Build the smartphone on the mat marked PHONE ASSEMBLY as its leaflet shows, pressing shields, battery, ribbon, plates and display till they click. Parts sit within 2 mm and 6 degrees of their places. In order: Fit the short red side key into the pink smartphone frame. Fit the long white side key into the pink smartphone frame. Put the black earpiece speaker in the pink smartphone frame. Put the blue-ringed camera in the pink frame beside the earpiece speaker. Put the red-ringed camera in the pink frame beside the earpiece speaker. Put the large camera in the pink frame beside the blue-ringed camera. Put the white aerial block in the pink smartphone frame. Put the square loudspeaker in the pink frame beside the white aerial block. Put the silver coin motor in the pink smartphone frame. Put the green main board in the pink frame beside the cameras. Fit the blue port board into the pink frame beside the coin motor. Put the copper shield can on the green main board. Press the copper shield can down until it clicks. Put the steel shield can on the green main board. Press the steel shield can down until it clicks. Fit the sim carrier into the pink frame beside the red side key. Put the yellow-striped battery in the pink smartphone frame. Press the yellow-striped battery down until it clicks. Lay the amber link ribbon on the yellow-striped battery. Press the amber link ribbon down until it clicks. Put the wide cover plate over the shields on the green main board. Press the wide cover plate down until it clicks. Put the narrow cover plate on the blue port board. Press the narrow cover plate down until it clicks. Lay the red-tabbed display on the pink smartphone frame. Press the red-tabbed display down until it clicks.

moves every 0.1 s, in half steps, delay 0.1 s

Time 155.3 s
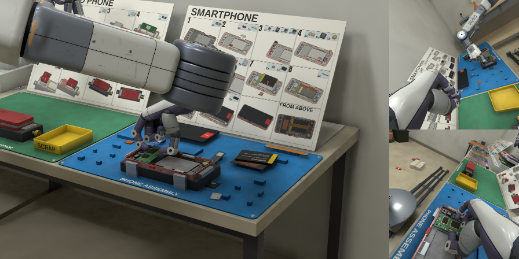C521 R482631557484596476417500555016t517525607i518568608m507545565r490542558l478542552e504566480 L430581622517598489407520530000t514461623i522452625m504451624r488449622l472447610e344556583

R502504501
R500504500
hold
R500502500
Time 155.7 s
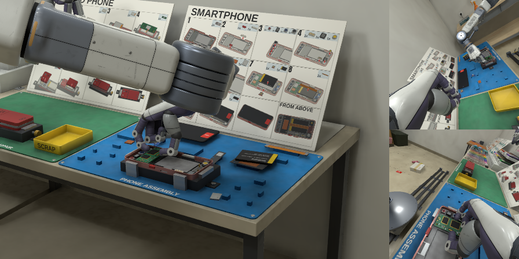C521 R482631557483595475417500556016t517525607i518568608m507545565r490542558l478542552e504567481 L430581622517598489407520530000t514461623i522452625m504451624r488449622l472447610e344556583

hold
hold
hold
Rt500501499i500497499
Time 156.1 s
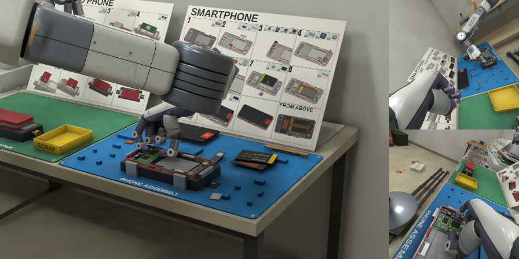C521 R482631557483595475417500556016t517525607i518568608m507545565r490542558l478542552e504567481 L430581622517598489407520530000t514461623i522452625m504451624r488449622l472447610e344556583

R500498500t501500500i500499500
R500494500t500498500i500502500
R500488500t499495501i500505500
R500484500t499496500m500500501r500500501l500500501
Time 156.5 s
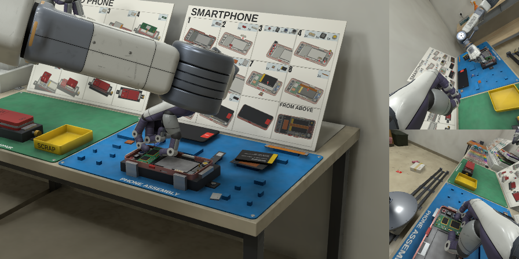C521 R482631557483595475417500556017t518524607i518569608m507545565r490542558l478542552e504566480 L430581622517598489407520530000t514461623i522452625m504451624r488449622l472447610e344556583

R500484500m500499505r500500502l500500502
R500490500t500500499i499501499m500500506l501498505
Rm500500506r501497504l500499503
Rm500500504r501498504
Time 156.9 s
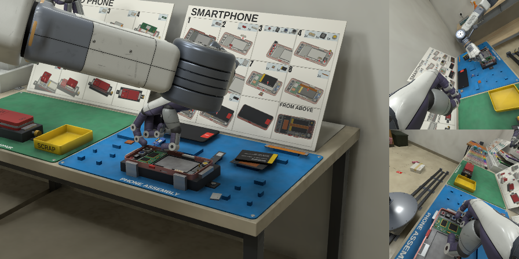C521 R482628557483595475417500556022t517521606i517573608m507544570r490542560l478540556e505566480 L430581622517598489407520530000t514461623i522452625m504451624r488449622l472447610e344556583

Rm500499503l500500502
R501498503t500505500i500495500r500501504l501499503
R500490513506502497500
R498484529512504491500i500495500
